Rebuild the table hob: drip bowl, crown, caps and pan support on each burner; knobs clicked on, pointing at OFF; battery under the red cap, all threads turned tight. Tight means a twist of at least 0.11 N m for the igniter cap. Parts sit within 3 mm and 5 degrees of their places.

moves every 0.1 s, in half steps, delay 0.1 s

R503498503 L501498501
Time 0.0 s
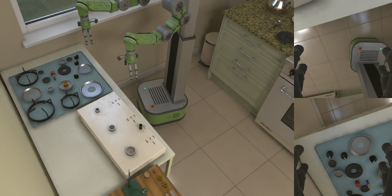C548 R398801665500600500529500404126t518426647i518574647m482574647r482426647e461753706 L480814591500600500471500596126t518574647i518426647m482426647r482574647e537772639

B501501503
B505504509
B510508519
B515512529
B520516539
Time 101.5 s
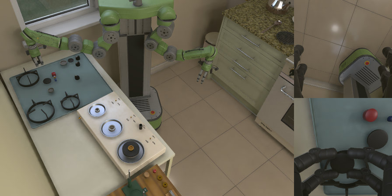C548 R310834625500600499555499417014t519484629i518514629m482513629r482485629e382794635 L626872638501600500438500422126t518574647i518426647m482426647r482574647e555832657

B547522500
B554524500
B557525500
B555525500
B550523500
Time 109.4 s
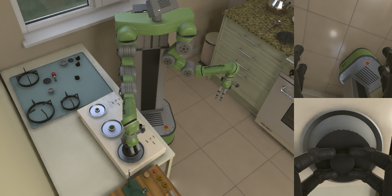C548 R483835449500600500555500417018t519482629i518516629m482515629r482483629e478793524 L655873596500600500438500422126t518574647i518426647m482426647r482574647e584832616

Rt500493501i500508501m500508501r500492501
Rt500492502i500509501m500510502r500491501
Rt499496501i500507501m500508502r500493501
Ri500502501m500503501r500498501
Rt500501500
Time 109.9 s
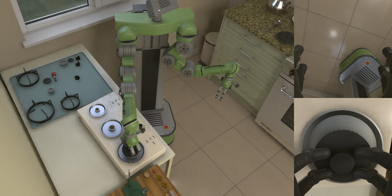C548 R483835450500600500555500417034t519474630i518525630m482524630r482475630e478793524 L655873596500600500438500422126t518574647i518426647m482426647r482574647e584832616

Rt500501500
Rr500501500
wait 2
R499480504
R499460504
R499446502
R499446502
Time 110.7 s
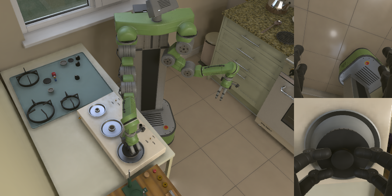C548 R483831450500600500555500417033t518476630i518524631m482524630r482475631e478790524 L655873596500600500438500422126t518574647i518426647m482426647r482574647e584832616

R498464503
hold
hold
R499498502
hold
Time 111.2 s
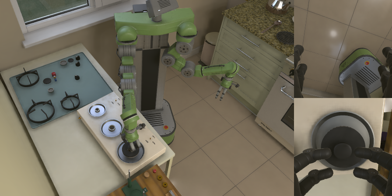C548 R483824450500600500555500417033t518476630i518524631m482524630r482475631e478784523 L655873596500600500438500422126t518574647i518426647m482426647r482574647e584832616

hold
hold
Rt500495506i500506506m500506506r500494506
Rt500483513i500521515m500521515r500479515
Rt500464516i500538516m500538516r500462516
Rt500463510i500541509m500541509r500459509
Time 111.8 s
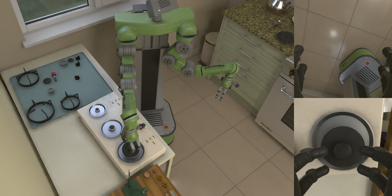C548 R483824450500600500555500417058t518464641i518538642m482538642r482462642e478784523 L655873596500600500438500422126t518574647i518426647m482426647r482574647e584832616

Rt500470502i500528501m500529501r500472501
Rt500484499m500513499
Ri500504499
Rm500501500
R494498505t500505500i500497500m500497500r500503500
R465496519500502500500t500512500i500491500m500491500r500509500
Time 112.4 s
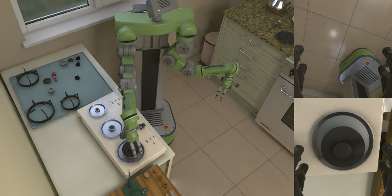C548 R483824450500600500555500417126t518426647i518574646m482574647r482427646e478784523 L655873596500600500438500422126t518574647i518426647m482426647r482574647e584832616

R430492534500506500500t500512500i500488500m500488500r500512500
R406492545500508500500t500509500i500488500m500489500r500512500
R398496549500510500500t500506500i500488500m500489500r500512500
R397502551503510499500t500505500i500488500m500489500r500512500
R395504549503510499500t500505500i500488500m500489500r500512500
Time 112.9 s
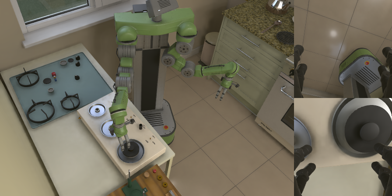C548 R466822458500600499551499414101t518441647i518558647m482559647r482442647e470787531 L655873596500600500438500422126t518574647i518426647m482426647r482574647e584832616

R398504549502510501500t500506500i500488500m500489500r500512500
R398506549502512501500t500507500i500495500m500490500r500505500
R398508549502512501500t500508500i500495500m500495500r500504500
R398508549500512500500t500509500m500497500r500502500
R399508552500512500500t500499500i500495500m500496500r500505500
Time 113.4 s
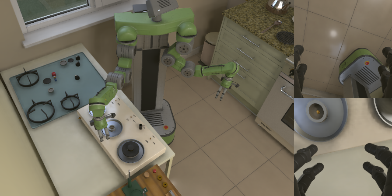C548 R439824470500600500542500409077t518451647i518544647m482544647r482456647e457789540 L655873596500600500438500422126t518574647i518426647m482426647r482574647e584832616

R400508553502512501500t500504500i500486499m500486499r500514499e458498529
R402508554502510501500t500501500i500500499m500499500r500501500
R403506557502512501500t500504499i500504500m500503500r500497500
R404508558500512500500r500493500
R404506558500512500500
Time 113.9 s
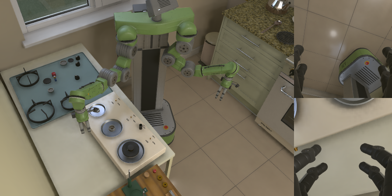C548 R412827484500600500532500405066t518456647i518539646m482539647r482462647e445790549 L655873596500600500438500422126t518574647i518426647m482426647r482574647e584832616

R403508559502512501500t500501500i500501500
R406508559502512501500
R406506559499512502500
R404504558499512502500
R404506558501512503500
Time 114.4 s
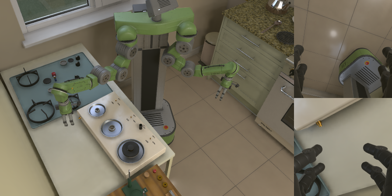C548 R386829499501600500521500402068t518458646i518542647m482541647r482458646e433791555 L655873596500600500438500422126t518574647i518426647m482426647r482574647e584832616

R407508557502512501500
R407508557500510500500e446494519
R406506559499510502500e445490520
R403506559499510502500
R406506559499510502500
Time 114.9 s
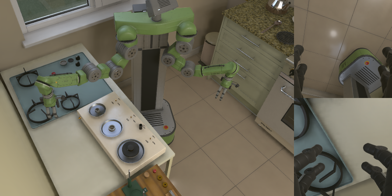C548 R360831514501600500511500401068t518458646i518542647m482541647r482458646e418790560 L655873596500600500438500422126t518574647i518426647m482426647r482574647e584832616

R406506559501510503500
R408506556501510503500
R417504550499508502500
R430502542498506503500
R460500526
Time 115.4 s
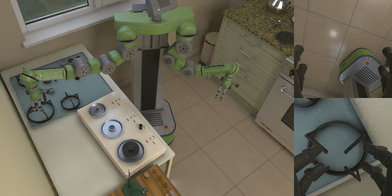C548 R336834529502600500502500400068t518458646i518542647m482541647r482458646e402784565 L655873596500600500438500422126t518574647i518426647m482426647r482574647e584832616

R487496508
hold
hold
hold
hold
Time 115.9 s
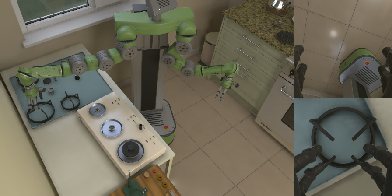C548 R330834532500600500501500400068t518458646i518542647m482541647r482458646e399781566 L655873596500600500438500422126t518574647i518426647m482426647r482574647e584832616

R503498502
R506498502
hold
hold
hold
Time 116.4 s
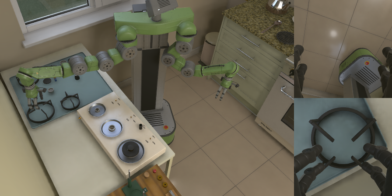C548 R331834532500600500501500400068t518458646i518542647m482541647r482458646e399782566 L655873596500600500438500422126t518574647i518426647m482426647r482574647e584832616

R502520501
R502544501
R501548503
R501534503
R501518503
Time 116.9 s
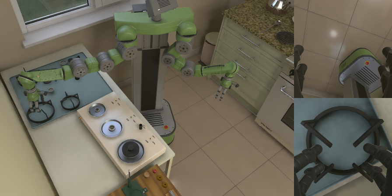C548 R331842532500600500501500400068t518458646i518542647m482541647r482458646e399787566 L655873596500600500438500422126t518574647i518426647m482426647r482574647e584832616

hold
R503498502
hold
hold
Rt500503500i500497500m500497500r500503500
Rt500508500i500492500m500492500r500508500
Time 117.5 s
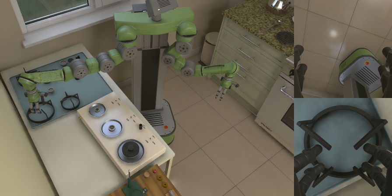C548 R331844532500600500501500400068t518458646i518542647m482541647r482458646e400789566 L655873596500600500438500422126t518574647i518426647m482426647r482574647e584832616

Rt500512500i500488500m500488500r500512500
Rt500512500i500488500m500488500r500512500
Rt500512500i500488500m500488500r500512500
Rt500506499i500491498m500490498r500509498
Rt500520493i500469489m500469489r500530490
Rt500534484i500452475m500452474r500547476
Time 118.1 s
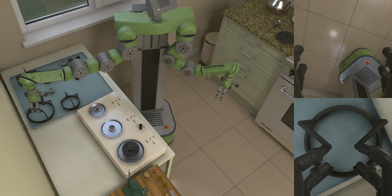C548 R331844532500600500501500400045t518470647i518532647m482531647r482469647e400789566 L655873596500600500438500422126t518574647i518426647m482426647r482574647e584832616

Rt501537481i500448470m500448469r500551470
Rt501536482i500449471m500449470r500550471
Rt502535483i500450472m500450471
Rr500549472
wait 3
R502494504
R502492504
hold
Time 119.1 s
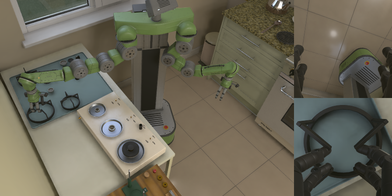C548 R331844532500600500501500400040t517473645i518529646m482529646r482471646e400789566 L655873596500600500438500422126t518574647i518426647m482426647r482574647e584832616

hold
R502480501
R503468502
R503458502
R503456502
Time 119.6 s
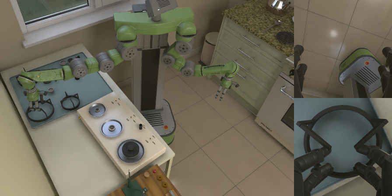C548 R331840532500600500501500400040t517473645i518529646m482529646r482471646e400788566 L655873596500600500438501422126t518574647i518426647m482426647r482574647e584832616

R503466502
hold
hold
hold
hold
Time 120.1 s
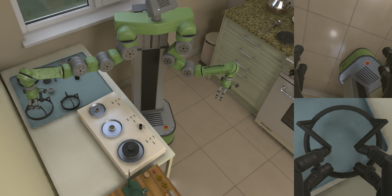C548 R331836532500600500501500400040t517473645i518529646m482529646r482471646e399784566 L655873596500600500438501422126t518574647i518426647m482426647r482574647e584832616

Ri499450471m499450471r499549472
Ri499450471m499450471r499549472
Ri499450471m499450471r499549472
R502496504i499450471m499450471r499549472
Ri499450471m499450471r499549472
Ri498450471m498450471r498549472
R503494502i498450471m498450471r498549472
R503490502i498450471m498450471r498549472 L502498501
R503482502i498450471m498450471r498549472e500476500 L502490501e500488500
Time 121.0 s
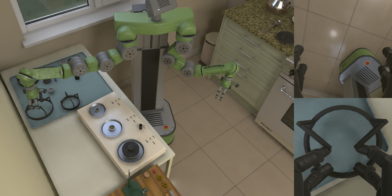C548 R331836532500600500501500400040t517473645i518529646m482529646r482471646e399784566 L655873596500600500438500422126t518574647i518426647m482426647r482574647e584832616

R503470502i498450471m498450471r498549472e500464500 L502476501e500476500
R503456502i498450471m498450471r498549472e498456499 L503464502e500462500
R502448504i498450471m498450471r498549472e498452499 L502456504e500454500
R502438504i498450471m498450471r498549472e498444499 L501446503e500446500
R502438504i498450471m498450471r498549472e498444499 L502444501e500446500
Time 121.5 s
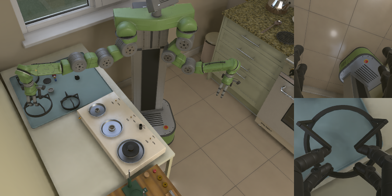C548 R331827532500600500501500400040t517473645i518529646m482529646r482471646e400775566 L655864596500600500438500422126t518574647i518426647m482426647r482574647e584824616

R503442502i498450471m498450471r498549472e498446499 L502448501e500448500
R503448502i498450471m498450471r498549472e498452499 L501454503e500454500
R503452502i498450471m498450471r498549472e498456499 L502458504e500456500
R503452502i498450471m498450471r498549472e498456499 L503460502e500458500
R502452504i498450471m498450471r498549472e498456499 L503460502e500458500
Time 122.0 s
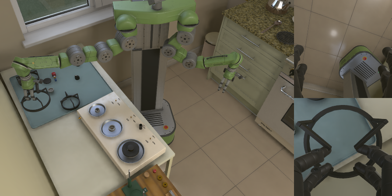C548 R331814532500600500501500400040t517473645i518529646m482529646r482471646e400762566 L655850596500600500438500422126t518574647i518426647m482426647r482574647e584811616

R502454504i498450471m498450471r498549472e498456499 L502460501e500458500
R502454504i498450471m498450471r497549472e498456499 L501458503e498458499
R503452502i497450471m497450471r497549472e498456499 L501458503e498458499
R505452503i497450471m497450471r497549472e498456499 L503460502e500458500
R505454503i497450471m497450471r497549472e500456500 L503462502e500458500
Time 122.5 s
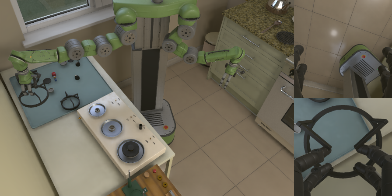C548 R331802532500600500501500400040t517473645i518529646m482529646r482471646e399751566 L655839596500600500438501422126t518574647i518426647m482426647r482574647e584800616

R503460502i497450471m497450471r497549472e498460499 L503466502e497462501
R503470502t503534483i497450471m497450471r497549472e499468497 L502476501e497470501
R502482504i497450471m497450471r497549472e501482498 L501488503e497484501
Ri497450471m497450471r497549472e498496499 Le500496500
Ri497450472m497450471r497549472e500498500 Le497500501
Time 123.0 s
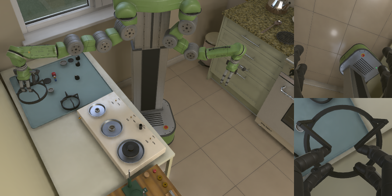C548 R331796532500600500501500400040t517473645i518529646m482529646r482471646e400743566 L655833596500600500438500422126t518574647i518426647m482426647r482574647e584792616

Ri497450472m497450471r497549472
Ri497450472m497450471r497549472
R505494503i497450472m497450471r497549472
Ri497450472m497450471r497549472 L503500502 B502507500
Ri497450472m497450471r497549472 B506518500
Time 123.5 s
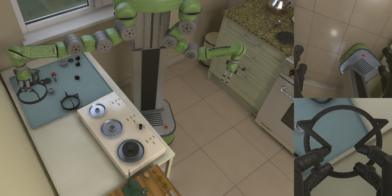C548 R331796532500600500501500400040t517473645i518529646m482529646r482471646e400743566 L655833596500600500438500422126t518574647i518426647m482426647r482574647e584792616

Ri497450472m497450471r497549472 B509527501
Ri497450471m497450471r497549472 B508525501
Ri497450471m497450471r497549472 B504514501
Ri497450472m497450471r497549472
Ri497450472m497450471r497549472
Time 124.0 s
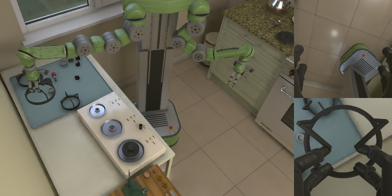C548 R345794529499600500501500400040t517473645i518529646m482529646r482471646e410743564 L668834595499600501438500422126t518574647i518426647m482426647r482574647e595792614

Ri497450472m497450471r497549472
Ri497450471m497450471r497549472
Ri497450471m497450471r497549472
Ri497450471m497450471r497549472
Ri497450472m497450471r497549472
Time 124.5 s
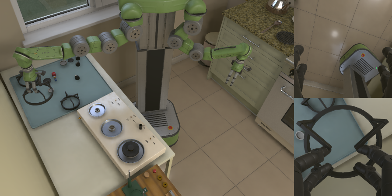C548 R340796530500600500501500400040t517473645i518529646m482529646r482471646e410743565 L664832595500600500438501422126t518574647i518426647m482426647r482574647e594792614

Ri497450472m497450471r496549472
Ri496450471m496450471r496549472
Ri496450471m496450471r496549472
R518498491500498500500i496450471m496450471r496549472 L501500503
R557498471500494500500i496450472m496450471r496549472
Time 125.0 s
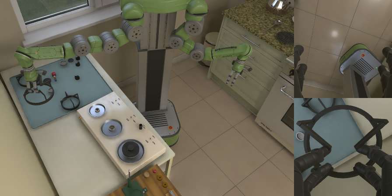C548 R341796530500600500501500400040t517473645i518529646m482529646r482471646e410743564 L665832595500600500438501422126t518574647i518426647m482426647r482574647e594792614

R588500457500492500500i496450471m496450471r496549472
R600502450500490500500i496450471m496450471r496549472
R602504447500488500500i496450471m496450471r496549472
R601506446500488500500i496450472m496450471r496549472
R600506447499488497500i496450472m496450471r496549472
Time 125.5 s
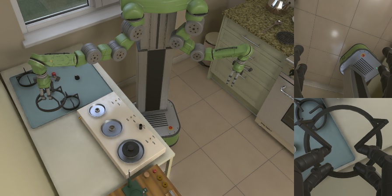C548 R364798517499600500510500400040t517473645i518529646m482529646r482471646e424754561 L666833595500600501438501422126t518574647i518426647m482426647r482574647e594792614

R600508447499486497500i496450471m496450471r496549472
R601506446501486498500i496450471m496450471r496549472
R604506445501486498500i496450472m496450471r496549472
R602504447500486500500i496450472m496450471r496549472
R600504447498486499500i496450472m496450471r496549472e550512484
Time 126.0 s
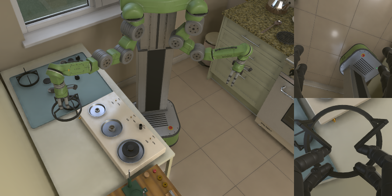C548 R390801502500600500522500402040t517473645i518529646m482529646r482471646e439761556 L665833595500600501438501422126t518574647i518426647m482426647r482574647e594792614

R600504447499486497500i496450472m496450471r496549472e547508481
R600506447501486498500i496450472m496450471r496549472e546506479
R600506447500486500500i496450472m496450471r496549472e546508479
R600506447498486499500i496450472m496450471r496549472e545508478
R598504446498486499500i496450472m496450471r496549472e543504476
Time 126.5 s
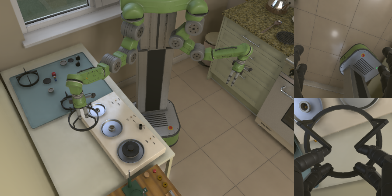C548 R416804488500600500534500406040t517473645i518529646m482529646r482471646e453764552 L665833595500600500438501422126t518574647i518426647m482426647r482574647e594792614

R600504447498486499500i496450472m496450471r496549472e543496474
R599504449500486500500i496450472m496450471r496549472e541496472
R599504449500486500500i496450472m496450471r496549472e541498470
R598506446498486499500i496450472m496450471r496549472e538500466
R598506446498488499500i496450472m496450471r496549472
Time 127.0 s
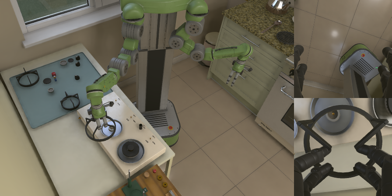C548 R442806473500600500546500411040t517473645i518529646m482529646r482471646e464764545 L665833595500600500438501422126t518574647i518426647m482426647r482574647e594792614

R597506448498488499500i496450472m496450471r496549472
R597504448498488499500i496450472m496450471r496549472
R597504448498488499500i496450472m496450471r496549472
R597504448498488499500i496450472m496450471r496549472
R591508453498490499500i496450472m496450471r496549472
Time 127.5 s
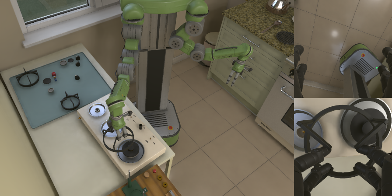C548 R469809458500600500556500417040t517473645i518529646m482529646r482471646e475764534 L666833595500600500438500422126t518574647i518426647m482426647r482574647e594792614

R577514459498492499500i496450472m496450471r496549472
R553512473498494499500t502534484i496450472m496450471r496549472
R522504489i496450472m496450471r495549472
Ri495450472m495450471r495549472
R495494504i495450472m495450471r495549472
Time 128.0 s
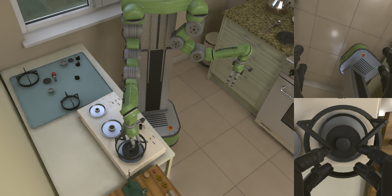C548 R483813450500600501560500420040t517473645i518529646m482529646r482471646e483762526 L666833595500600500438500422126t518574647i518426647m482426647r482574647e594792614

Ri495450472m495450471r495549472
Ri495450472m495450471r495549472
Ri495450472m495450471r495549472
R496496502i495450472m495450471r495549472
Ri495450472m495450471r495549472
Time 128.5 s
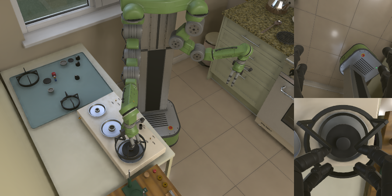C548 R483813450501600500560500420040t517473645i518529646m482529646r482471646e483762526 L666833595500600500438500422126t518574647i518426647m482426647r482574647e594792614

Ri495450472m495450471r495549472
Ri495450472m495450471r495549472
Ri495450472m495450471r495549472
R501500503i495450472m495450471r495549472
R503522502i495450472m495450471r495549472
R505544503499498502500i495450472m495450471r495549472
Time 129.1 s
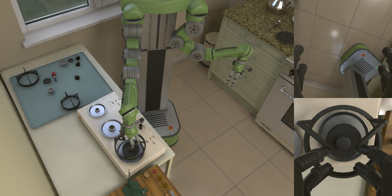C548 R483814450501600500560500420040t517473645i518529646m482529646r482471646e483763526 L666833595500600500438500422126t518574647i518426647m482426647r482574647e594792614

R502550504i495450472m495450471r495549472e503524507
R501542503i495450472m495450471r495549472
R499526504498500499500i495450472m495450471r495549472
R499516504i495450472m495450471r495549472
R498512503i495450472m495450471r495549472
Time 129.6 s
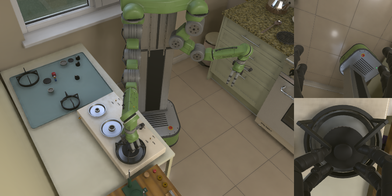C548 R483825450500600500561499421040t517473645i518529646m482529646r482471646e483769527 L666833595500600500438500422126t518574647i518426647m482426647r482574647e594792614

R498514503i495450472m495450471r495549472
R499508504i495450472m495450471r495549472
Ri495450472m495450471r495549472
Ri495450472m495450471r495549472
Ri495450472m495450471r495549472
R499500502t502527489i497460482m497460481r497540482
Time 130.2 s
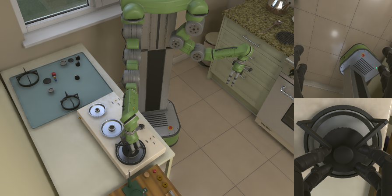C548 R483828450500600499561499421040t517473645i518529646m482529646r482471646e483771528 L666833595500600500438500422126t518574647i518426647m482426647r482574647e594792614

Rt501509497i498485496m498485496r498515496
Rt500499500i500500501m500500501r500500501
R499500504t500499500i500501500m500501500r500499500
Rt500499500i500501500m500501500r500499500
Rt500499500i500501500m500501500r500499500
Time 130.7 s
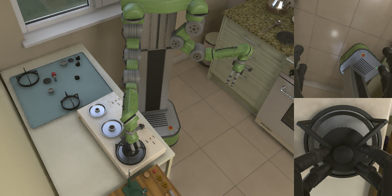C548 R483828450500600499561499421045t517471646i518532646m482531647r482469646e483770527 L666833595500600500438500422126t518574647i518426647m482426647r482574647e594792614

Rt501495500i500504500m500504500r500495500
Rt501487500i500511500m500511500r500488500
Rt501486501i500512500m500512500r500488500
Rt501492501i500507500m500507500r500493500
Rt500499500i500501500m500502500r500499500
hold
